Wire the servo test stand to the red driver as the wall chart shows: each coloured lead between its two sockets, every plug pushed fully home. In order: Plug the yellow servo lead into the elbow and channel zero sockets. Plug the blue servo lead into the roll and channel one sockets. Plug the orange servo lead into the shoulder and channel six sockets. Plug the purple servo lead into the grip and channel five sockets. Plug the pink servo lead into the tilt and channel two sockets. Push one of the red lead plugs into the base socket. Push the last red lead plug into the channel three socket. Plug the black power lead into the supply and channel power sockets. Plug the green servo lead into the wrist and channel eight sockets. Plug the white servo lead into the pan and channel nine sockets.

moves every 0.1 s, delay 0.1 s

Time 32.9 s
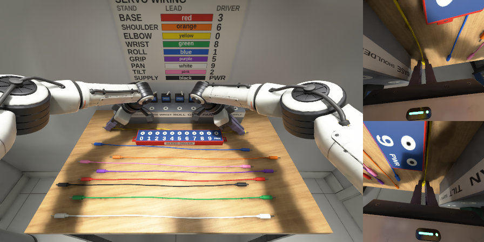C545 R564620357570571497504499600011e560543305 L420620361430571505493501400011e428540302 E500546

R490476500506501503500 L499476498504498495500
R486477500509502505500 L498477497506497493500
R483479501512503507500 L496479496508496490500
R482482502514503508500 L494481496509496487500
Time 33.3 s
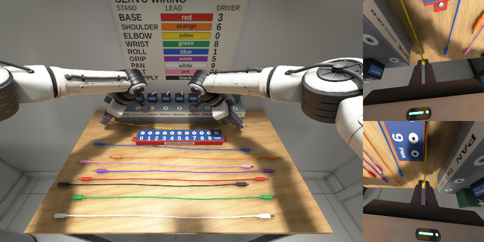C545 R558610357565576506507486599011e566533305 L419610360437577510498511401011e416531299 E500546

R481483502515503508500 L493482496510496486500
R480483502515503508500 L493483496511495486500e461484479
R480483502516503509500 L493483496511495486500e463486477
R480482502516503509500 L493482496511496486500
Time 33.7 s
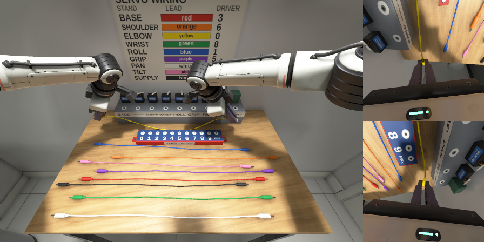C545 R550603358555580522515465592011e572526304 L416602358454586521508527404011e399525290 E500546

R480482502516503509500 L493482496510496486500
R480482502515503509500 L493481496510496486500
R481483502515503509500 L493482496511495487500
R480484502514503510500 L493483497511494487500
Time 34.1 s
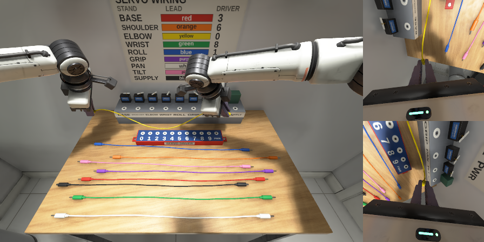C545 R541595359545580539525447581011e576521303 L413594356470589533521540411011e385523277 E500546

R480486502513503511500 L492486497510494487500
R480488502511503513500e507493497 L492488496509493487500
R480491502510502515500 L492491496509491487500
R480492502508501516500 L491493496508490487500
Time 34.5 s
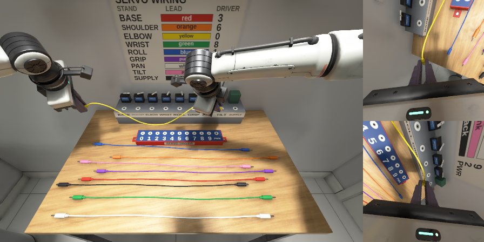C545 R532589359531580551539440570011e580519301 L410589355483588544539547421011e376526265 E500546

R480494502507501516500 L491494496508490487500
R479494502507502516500 L491495495508490487500
R479493502508502517500 L491495495508489487500
R479493502508502517500 L491494496508489488500
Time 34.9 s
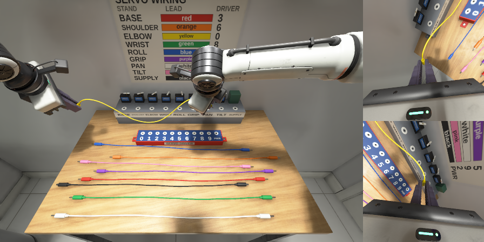C545 R523586360513579560556444562011e586521300 L406586353492584553560547435011e370529254 E500546

R479494501507501517500 L492494496508489488500
R477493501507501517500 L493495496508490487500
R473495502506500516500e503507500 L498497497507490487500
R468497502505500515500e498507502 L504501497506489487500
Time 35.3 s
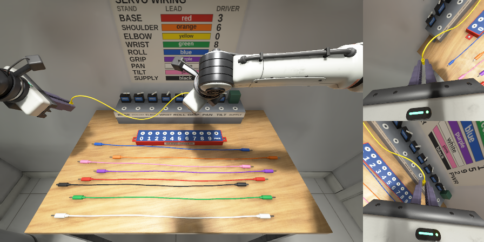C545 R512584361495574567570455556011e589524300 L403584351498578562578540451011e367532244 E500546

R462500501503499515500e493510504 L512505497505488487500
R458501501501497514500 L517507498504489486500
R455502501500495513500 L520508499503490486500
R454503501499493513500 L522510499502490486500
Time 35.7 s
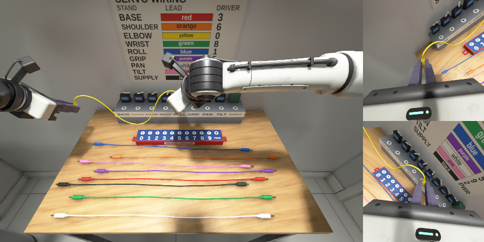C545 R495583361477570568576469558011e584529302 L410586350503574568591526468011e366534242 E500546

R454503502499490513500e490514504 L523510499501491487500e502498506
R456503502498487512500e491511503 L523510499500493487500
R461503503498486510500 L525509499500494488500
R466503505497486508500 L528510498500495490500
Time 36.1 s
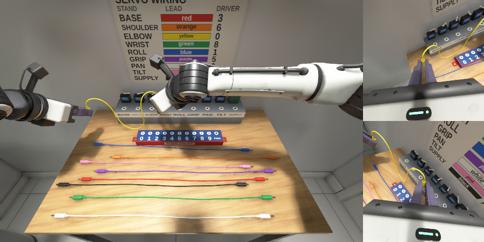C545 R476585361454566559569484571011e579535304 L420591350509572569598508480011e367534246 E500546

R476504508497488506500 L535508498501496493500
R485504510497489504500 L541509497500498495500
R493505513496489501500 L546508497500499498500
R498504516496490500500 L548508497e519501540
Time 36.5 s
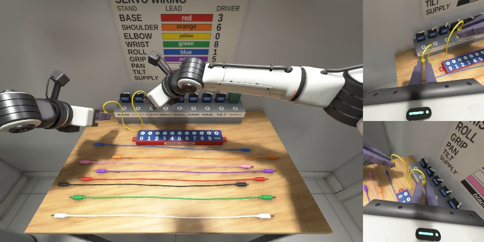C545 R468587366442567546556492582011e576537304 L437595349511571570599500484011e371535257 E500546

R500505516496492500500 L547511497e521502540
R501507515496493500500 L543515498e524506537
R501511513496494499500 L534518500500500499500e522508530
R500513510497496499500 L526520501e518510522
